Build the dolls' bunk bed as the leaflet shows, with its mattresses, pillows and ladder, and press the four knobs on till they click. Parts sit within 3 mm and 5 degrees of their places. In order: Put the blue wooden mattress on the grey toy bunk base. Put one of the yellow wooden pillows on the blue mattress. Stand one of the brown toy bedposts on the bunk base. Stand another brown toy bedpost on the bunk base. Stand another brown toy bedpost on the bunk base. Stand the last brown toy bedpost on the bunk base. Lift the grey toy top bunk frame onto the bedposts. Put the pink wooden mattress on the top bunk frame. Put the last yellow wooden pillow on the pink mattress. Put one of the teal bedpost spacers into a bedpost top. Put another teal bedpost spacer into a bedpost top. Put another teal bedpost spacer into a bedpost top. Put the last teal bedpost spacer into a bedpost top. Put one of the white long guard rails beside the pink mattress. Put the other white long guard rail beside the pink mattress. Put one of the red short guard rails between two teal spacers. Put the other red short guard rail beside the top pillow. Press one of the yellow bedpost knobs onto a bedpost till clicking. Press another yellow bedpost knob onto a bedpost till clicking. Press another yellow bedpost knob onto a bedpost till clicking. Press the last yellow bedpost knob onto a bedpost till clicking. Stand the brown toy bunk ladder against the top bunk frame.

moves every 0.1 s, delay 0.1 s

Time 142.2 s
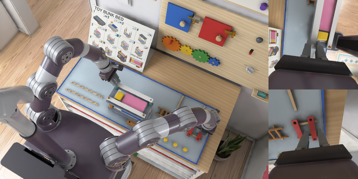C565 R589862352499600499588500452032e545754335 L472818409534592482452501412020e425709388

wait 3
L499504500
L499509500499499500500
L499510500
L499509500
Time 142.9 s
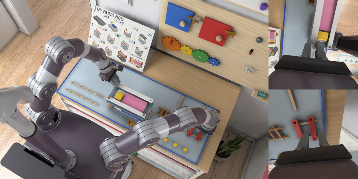C565 R589862352499600499588500452032e545754335 L472819409534592482452500412020e426710389

L498507500
L498506499
L498504499
hold
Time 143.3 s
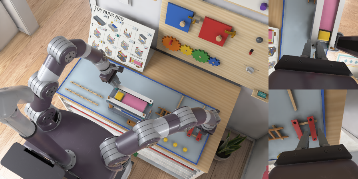C565 R589862352499600499588500452032e545754335 L472823409534592482453500412020e427712391

L499499500
hold
L499500500
L499506499
L499512499
